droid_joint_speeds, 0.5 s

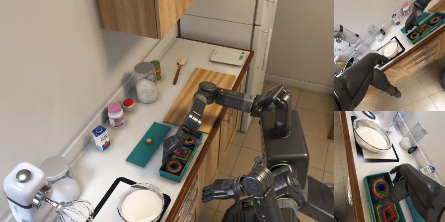R joints 105 15 -77 96 69 -83 54, 513 56 93, 0 0 -100, 90 43 0, 62, tips 15 -5 124, 18 100 125, 6 44 88, -10 40 66, -21 39 60. L joints 139 79 -66 107 112 -112 20, 303 374 283, 0 0 -100, -94 34 0, 96, tips 15 12 123, 21 -106 124, 4 -106 125, -13 -107 122, -28 -104 102. Torso joints 204. Base. Camera 372 1023 1331, 11 -72 -69, -99 -10 -6

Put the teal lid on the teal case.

[0.00, 0.00, 0.00, 0.00, 0.00, 0.00, 0.00, 0.00, 0.000, -0.008, 0.000, 0.007, 0.006, 0.000, 0.003, 0.097, 0.033, 0.000, 0.000, 0.000, 0.000, 0.000, 0.000, 0.00, 0.00, 0.00, 0.00, 0.00, 0.00, 0.00, 0.00, 0.000, 0.000, 0.000, 0.000, 0.000, 0.000, 0.000, 0.000, 0.000, 0.000, 0.000, 0.000, 0.000, 0.000, 0.000, 0.000, 0.000, 0.000, 0.000]
